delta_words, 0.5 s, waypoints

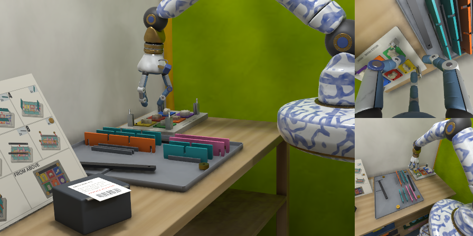R -99 375 1788, -12 99 -1, -99 -12 -2, 42, tips 0 -29 146, 25 14 146, -25 15 146. Base. Camera 1286, -1 24 97, 100 4 0

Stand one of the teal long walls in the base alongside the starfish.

R left 39 down 4 near 63 tipnear 2 ccw 54 tipleft 3 close 1t500500500i500500500m500500500 B500500500
